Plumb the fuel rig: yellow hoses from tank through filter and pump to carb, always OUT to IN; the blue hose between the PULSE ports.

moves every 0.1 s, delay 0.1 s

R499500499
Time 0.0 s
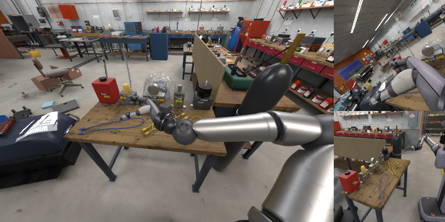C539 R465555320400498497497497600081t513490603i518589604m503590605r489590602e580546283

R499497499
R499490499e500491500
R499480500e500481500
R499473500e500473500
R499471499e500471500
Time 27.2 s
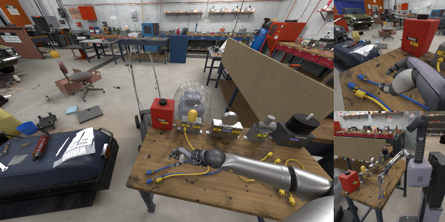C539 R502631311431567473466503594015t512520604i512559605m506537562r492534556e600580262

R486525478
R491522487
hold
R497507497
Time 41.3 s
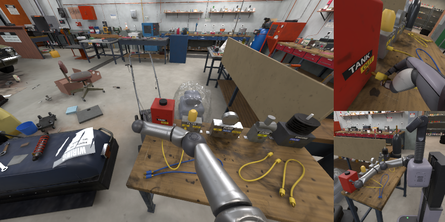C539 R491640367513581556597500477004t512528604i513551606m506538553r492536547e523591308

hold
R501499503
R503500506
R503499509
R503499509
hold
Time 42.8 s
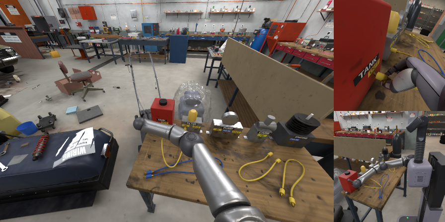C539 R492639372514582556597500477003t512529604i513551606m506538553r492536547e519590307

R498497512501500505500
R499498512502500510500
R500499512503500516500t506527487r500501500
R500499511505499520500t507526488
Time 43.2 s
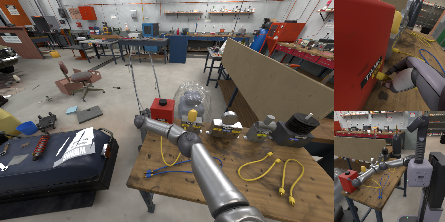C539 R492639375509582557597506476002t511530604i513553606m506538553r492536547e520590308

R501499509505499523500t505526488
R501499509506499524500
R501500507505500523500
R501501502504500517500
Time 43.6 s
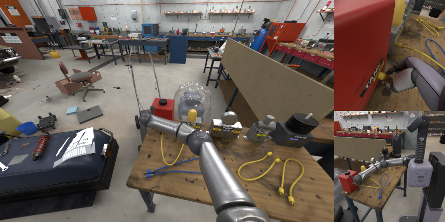C539 R492639376490579560593529477001t509532603i512555606m506538553r492536547e532590310

R502502497
R501502496
hold
Rt505527486
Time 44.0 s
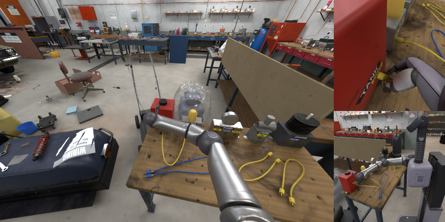C539 R493639374482576562589540477002t510531604i513553606m506538553r492536547e539590309

hold
hold
R499501500t503521491i504476490
R499501499t501508498i501491498
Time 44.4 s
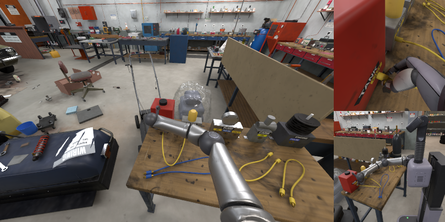C539 R493639373481576563589540478002t510530604i513553606m506538553r492536547e539590309

Rt500499500i500501500
Rt500498500i499502500
Rt500497500i499503500
Rt500497500i499504500
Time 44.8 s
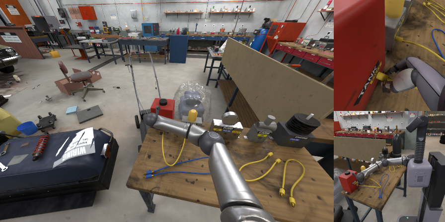C539 R493639373481576562589540478006t510527604i513555607m506538553r492536547e539591309

Rt501493500i500505499m500498503r500499504
Rt502494500i500503499m500499503r500498505
Rt502496500i500500499m500499507r500498506
Rr500499504
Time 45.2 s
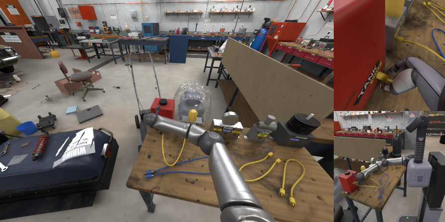C539 R493640373481576562589540478014t511521604i512559606m506537556r492535551e539591309

R499498499m500500503r500499503
R500496497m500500502r500500502
R501493495m500500502
R506486490r500500501
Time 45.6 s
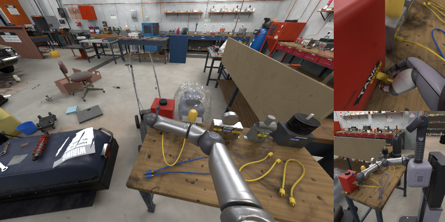C539 R493639373481576562589540478014t512521604i512559605m506536560r492534555e539590308

R511481485
R524479480501503499500m500501501e531496496
R538481477501506497500e538495494
R552486477501509495500e543488492
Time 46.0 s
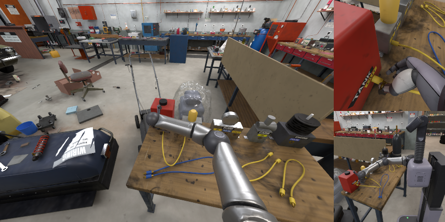C539 R497634369482576563589540477014t512521604i512559605m506536562r492534555e548589308

R561490477500512494500e545479490
R566494478500514494500e546473487
R568495478500515494500e544471485
R569497478500515493500e542477482
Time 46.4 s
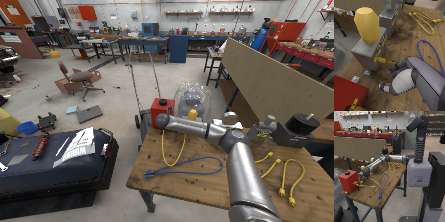C539 R516631362495576565587535466014t512521604i512559605m506537562r492534555e562582304

R569497478499515493500
R569498478499515493500
R569499478499515493500
R569499479499514493500
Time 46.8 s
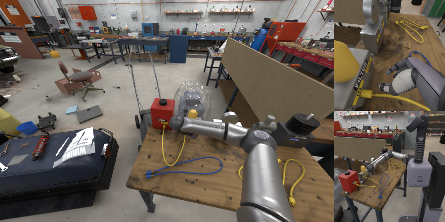C539 R539631355511576564583529452014t512521604i512559605m506537562r492534555e575578297

R569499479498514493500
R569500479498515493500
R569500479498515493500
R569500479498515493500
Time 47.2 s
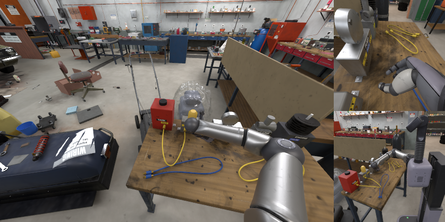C539 R559631349524576561577523441014t512521604i512559605m506537562r492534555e583577290

R569499479498515493500
R569499479498515493500
R569500480497515493500
R569500480497514494500
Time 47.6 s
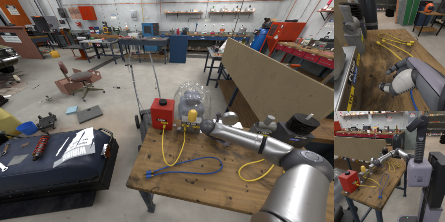C539 R584631342541574553567515427014t512521604i512559605m506537562r492534555e593578278

R569500480497514494500
R569500480497514494500
R569501480496515494500
R569501480496515494500
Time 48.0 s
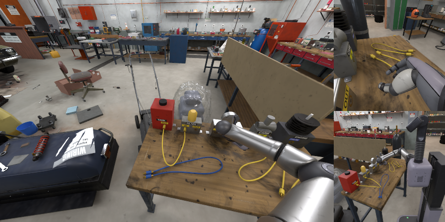C539 R604631336551573544557510418014t512521604i512559605m506537562r492534555e596578272

R567503480496514494500
R561508482497510496500
R552515485
R536521490
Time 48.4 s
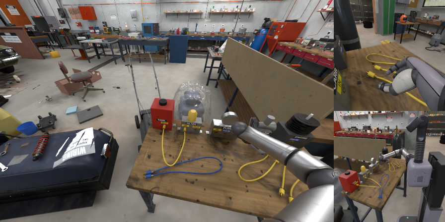C539 R628633329562572532543502410014t512521604i512559605m506537562r492534555e598579267

R522523494500501499500
R510517498
hold
R500503500
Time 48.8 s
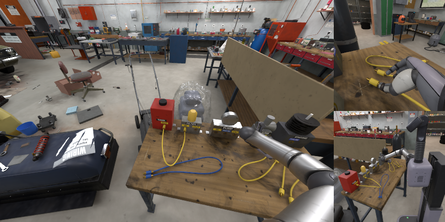C539 R636639327563571531542502409014t512521604i512559605m506537562r492534555e598580268

hold
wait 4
R498499500
hold
hold
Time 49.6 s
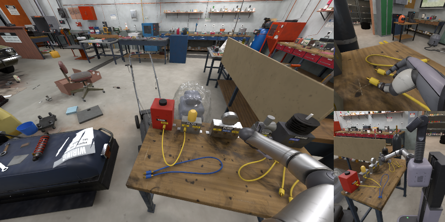C539 R636640328563571531542502409014t512521604i512559605m506537562r492534555e598580268

R504505502
R510512504500500499500
R514519506
R514523506
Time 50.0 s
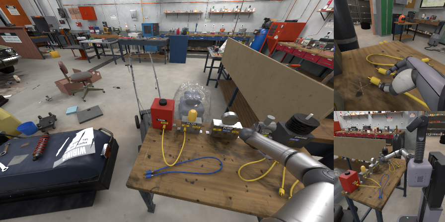C539 R638643329563571531542502409014t512521604i512559605m506537562r492534555e597581270

R511522505501500499500
R508518504
R504512502
hold
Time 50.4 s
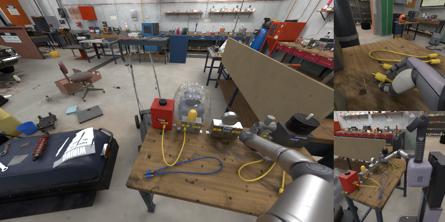C539 R642650330564570531542502409014t512521604i512559605m506537562r492534555e594582275

hold
hold
hold
hold
